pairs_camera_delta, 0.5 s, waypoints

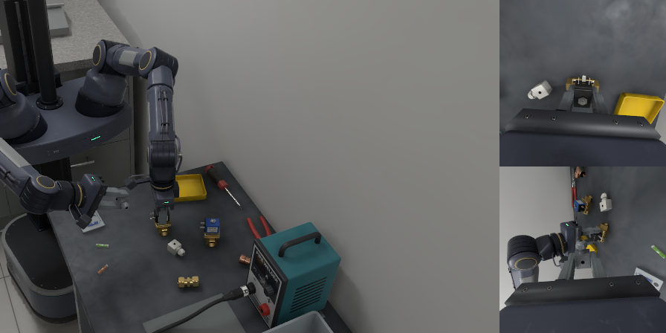R -335 85 1418, 64 9 76, -49 81 31, 27. L -250 139 1560, -12 76 64, -28 -64 71, 30. Camera 2044, 12 -76 -64

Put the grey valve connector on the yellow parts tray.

R: position x=+0 y=+0 z=+0 grip=-27 | L: position x=+1 y=-10 z=-9 rotation rx=-0.1 ry=+0.0 rz=+0.0 grip=+18
